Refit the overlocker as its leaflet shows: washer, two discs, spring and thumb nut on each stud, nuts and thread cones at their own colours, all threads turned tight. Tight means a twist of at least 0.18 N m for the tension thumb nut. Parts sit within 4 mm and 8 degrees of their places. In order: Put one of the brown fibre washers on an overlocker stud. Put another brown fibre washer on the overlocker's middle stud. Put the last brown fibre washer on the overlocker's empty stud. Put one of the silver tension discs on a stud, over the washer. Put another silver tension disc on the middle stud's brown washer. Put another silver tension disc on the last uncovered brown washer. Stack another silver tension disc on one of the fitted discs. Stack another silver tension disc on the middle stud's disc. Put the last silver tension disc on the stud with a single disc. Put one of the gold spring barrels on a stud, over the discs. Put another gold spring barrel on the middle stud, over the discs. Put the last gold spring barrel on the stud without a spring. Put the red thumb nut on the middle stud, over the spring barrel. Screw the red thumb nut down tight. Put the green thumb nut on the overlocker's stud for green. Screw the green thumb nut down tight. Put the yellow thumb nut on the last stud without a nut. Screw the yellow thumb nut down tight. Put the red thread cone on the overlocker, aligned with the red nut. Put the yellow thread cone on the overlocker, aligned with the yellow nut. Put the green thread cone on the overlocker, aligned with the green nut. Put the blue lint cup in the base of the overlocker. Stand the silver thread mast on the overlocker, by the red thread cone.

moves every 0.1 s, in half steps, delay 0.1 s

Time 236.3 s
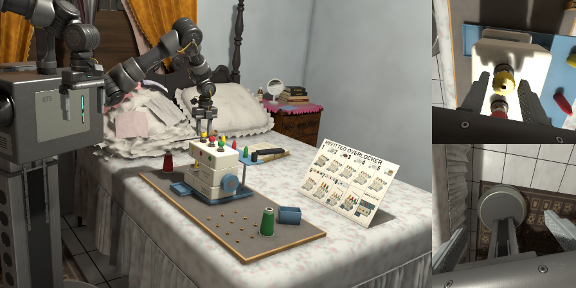C518 R411581543500600500444500417110e346499521 L494642720500600500576500564041e471527681

L500502500500374500500
L498502499499384502481
L498500499500422500500
L500500500500468500500
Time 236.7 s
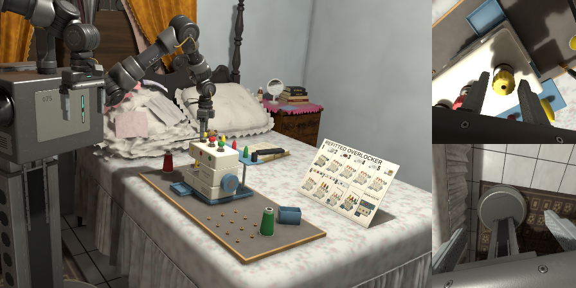C518 R411581543500600500444500417110e346499521 L494642720500600500505500600030e468524685

L500502500500494500500
L500502500500508500500
L500502500500548500500
L500502500500594500490
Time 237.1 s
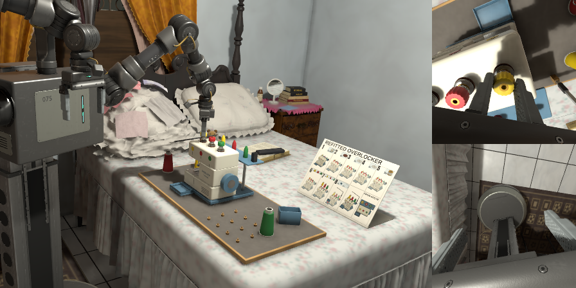C518 R411581543500600500444500417110e346499521 L494642720500600500502500600029e468525685

L500502500500620500500e511508476
L500502500500624500500
L500502500500626500500
L500502500500626500500
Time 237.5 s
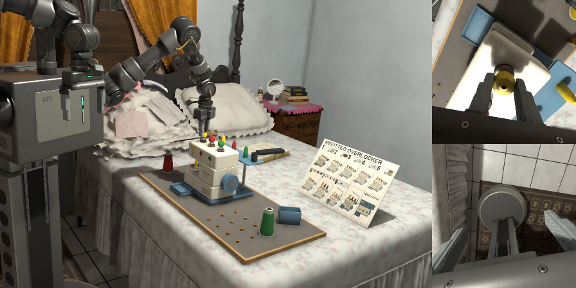C518 R411581543500600500444500417110e346499521 L494642720500600500566500575029e471527681

L500502500500626500500e514510480
L500502500500626500500
L500502500498626499500
L498502499498626499500
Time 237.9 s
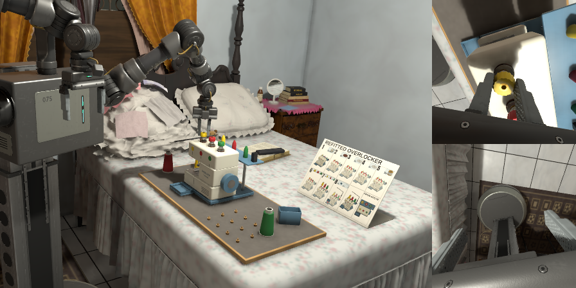C518 R411581543500600500444500417110e346499521 L494642720500600500599500486029e475531676

L498502499500624500500
L498502499501626498500e514514480
L498502499499626497500
L498502499498626499500
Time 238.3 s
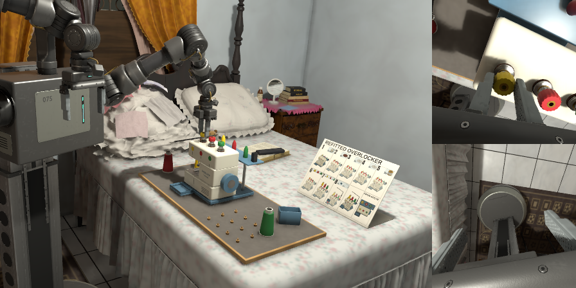C518 R411581543500600500444500417110e346499521 L494642720499600500553500415029e479535671

L498502499500626500500
L498502499500626500500e510518485
L497502501500626500500
L497502501500626500500
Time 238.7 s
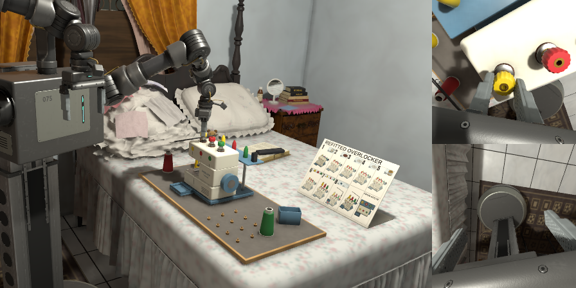C518 R411581543500600500444500417110e346499521 L494642720500600500480500402029e481538668

L499502502500626500500
L499502502500626500500
L499502502500626500500e508516491
L499502502500626500500
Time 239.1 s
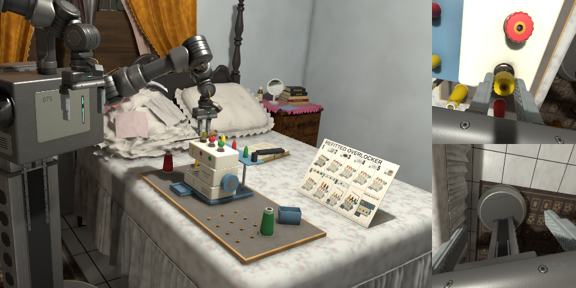C518 R411581543500600500444500417110e346499521 L494642720500600501407500463029e485544665

L499502502500624500500
L499502502500626500500
L499502502500624500500
L499502502500618500500e508516496
